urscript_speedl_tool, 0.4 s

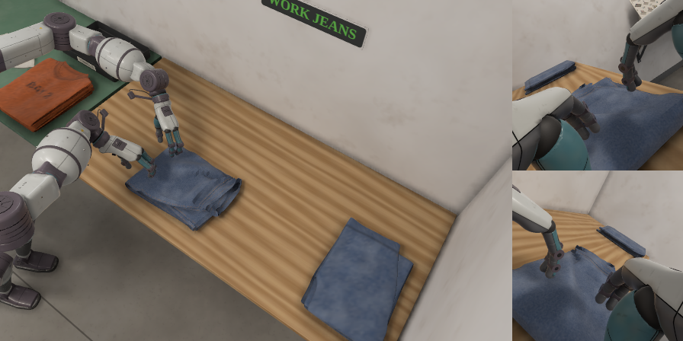R -370 1254 903, 18 98 -1, 92 -17 -34, 82, tips 21 7 153, 30 109 155, 6 109 154. L -291 1280 1034, -6 96 -26, -62 17 76, 82, tips 21 -7 153, 30 -109 154, 6 -109 155. Base. Camera 1348, 4 81 58, 100 -4 0

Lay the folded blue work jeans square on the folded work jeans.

speedl(in_tool([0.002, -0.033, 0.083, -0.04, -0.06, 0.42]), a=5) # right
rq_move(80) # right
set_thumb([0.000, 0.000, 0.000]) # right
set_index([0.000, 0.000, 0.000]) # right
set_middle([0.000, 0.000, 0.000]) # right
speedl(in_tool([-0.006, 0.004, 0.029, 0.02, 0.00, 0.00]), a=5) # left
rq_move(80) # left
set_thumb([0.000, 0.000, 0.000]) # left
set_index([0.000, 0.000, 0.000]) # left
set_middle([0.000, 0.000, 0.000]) # left
set_base([0.000, 0.000, 0.000])
